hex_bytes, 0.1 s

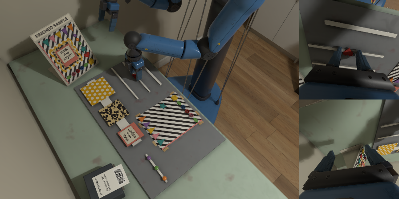R -225 738 934, -30 93 -22, 59 0 -81, 94. L -72 859 697, 0 100 0, 59 0 -80, 45. Base. Camera 1692, 0 84 54, 100 0 0

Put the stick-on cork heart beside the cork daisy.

8008008008008008000007FB7FD80B800800800845800800800
